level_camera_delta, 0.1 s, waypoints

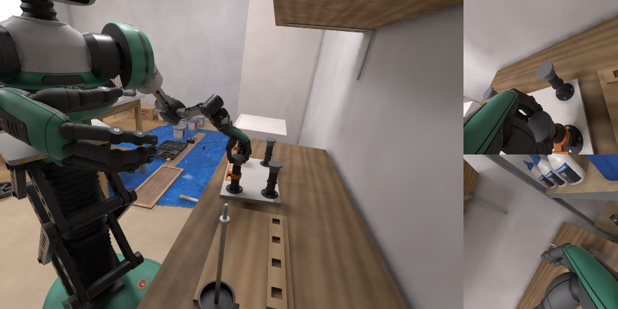R -136 93 303, 72 3 69, 63 39 -67, 96, tips 15 -12 123, 21 106 124, 4 106 125, -13 107 122, -28 104 102. L 54 354 730, 0 100 0, -94 0 -33, 32, tips 15 -23 124, 21 -71 125, 4 -69 125, -12 -65 121, -27 -67 109. Base. Camera 503, 4 42 91, 100 -9 0

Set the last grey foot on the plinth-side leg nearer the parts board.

R500500500499500500500 L499502500499500499486t501485497i500510498m500505498r500499500l500499500 B500500500
